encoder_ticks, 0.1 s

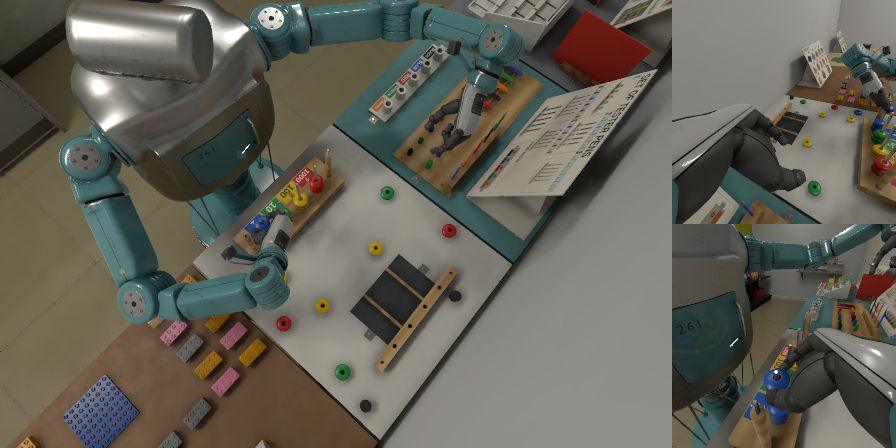R joints 77 23 -55 90 118 -99 -14, 383 -56 966, -64 -9 -76, -14 99 0, 19, tips 15 24 124, 15 70 126, 6 45 63. L joints 91 62 -51 73 119 -92 -6, 520 341 1072, -33 -47 -82, -82 58 0, 28, tips 15 -17 124, 15 -77 125, 6 -44 74. Torso joints 219. Base. Camera 709 -135 1882, -22 21 -95, 68 73 1
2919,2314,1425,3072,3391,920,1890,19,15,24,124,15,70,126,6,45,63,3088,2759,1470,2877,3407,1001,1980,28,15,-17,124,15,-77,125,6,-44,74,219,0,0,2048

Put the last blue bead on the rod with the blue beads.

2882,2317,1412,3067,3359,934,1852,3,16,34,122,16,59,123,6,45,63,3088,2759,1470,2878,3407,1001,1980,28,16,-18,124,15,-76,125,6,-44,73,219,0,0,2048
